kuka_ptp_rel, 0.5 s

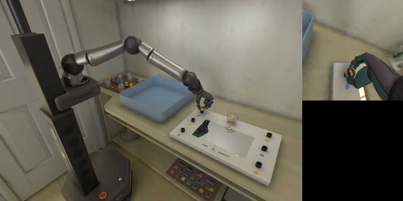R joints 45 77 -31 48 -107 -38 116, 503 -585 70, 0 0 -100, 84 -54 0, 30, tips 15 25 124, 23 69 125, 5 70 125, -11 43 56, -22 41 51. Torso joints 706. Base. Camera -314 -907 606, 64 58 -49, 65 -76 -5

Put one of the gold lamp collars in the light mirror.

PTP_REL {A1 0.10, A2 0.01, A3 0.64, A4 1.01, A5 0.71, A6 0.71, A7 -1.47}
GRIP(14.7)
